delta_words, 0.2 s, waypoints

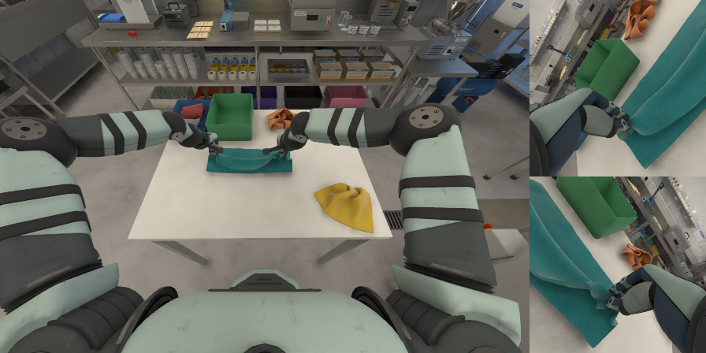R 64 535 471, 0 100 1, -10 -1 99, 2, tips 11 28 105, 18 42 105, 4 43 105, -10 38 103. L -197 536 478, -1 100 0, -13 0 -99, 0, tips 11 -30 105, 18 -41 105, 3 -43 106, -10 -38 102. Base. Head 0 56. Camera 1411, 0 83 56, 100 0 0

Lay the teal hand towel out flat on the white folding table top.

R right 2 down 14 away 14 cw 4 close 2t507541476i496477487m500489494r501495497 L right 2 down 14 away 13 ccw 3t507461477i497523488m501512493r500499500 B500500500
